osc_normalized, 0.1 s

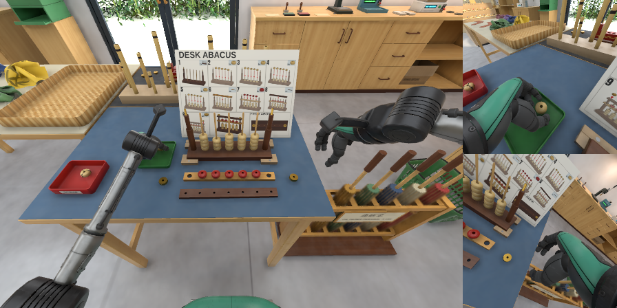R 480 -247 123, -1 0 -100, 100 0 -1, 41, tips 15 19 125, 24 74 125, 6 75 126, -10 40 66, -22 39 59. L 614 257 18, 49 -23 -84, -44 -90 0, 21, tips 16 -22 124, 15 -73 125, 6 -43 75, -10 -40 67, -21 -39 60. Base. Camera 158 0 474, 68 0 -74, 0 -100 0

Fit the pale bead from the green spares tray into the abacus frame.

[0.000, 0.000, 0.000, 0.000, 0.000, 0.000, 0.15, 0.000, 0.000, 0.000, 0.000, 0.000, 0.000, 0.000, 0.000, 0.000, 0.000, 0.000, 0.000, 0.000, 0.000, 0.000, 0.001, 0.000, 0.005, 0.000, 0.000, 0.000, 0.62, 0.001, -0.015, 0.000, 0.000, 0.020, 0.001, 0.000, 0.000, 0.000, 0.000, 0.000, 0.000, 0.000, 0.000, 0.000, 0.000, 0.000, 0.000]
